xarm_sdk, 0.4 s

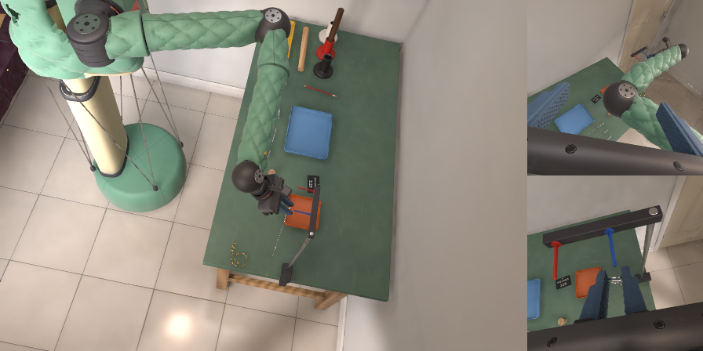R 715 -669 471, 67 -8 -74, -13 -99 0, 17. L 578 -25 910, 47 -69 -56, -84 -54 -3, 110. Camera 519 -1165 1682, 8 44 -89, 99 4 12
right.set_servo_cartesian([715.1, -668.7, 471.5, -179.7, -42.4, -7.6])
right.set_gripper_position(134)
left.set_servo_cartesian([578.5, -25.0, 909.9, -177.0, -56.0, -59.4])
left.set_gripper_position(850)

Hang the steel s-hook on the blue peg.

right.set_servo_cartesian([717.1, -671.3, 471.6, -179.9, -42.5, -7.5])
right.set_gripper_position(114)
left.set_servo_cartesian([578.5, -24.5, 909.9, -177.0, -56.1, -59.5])
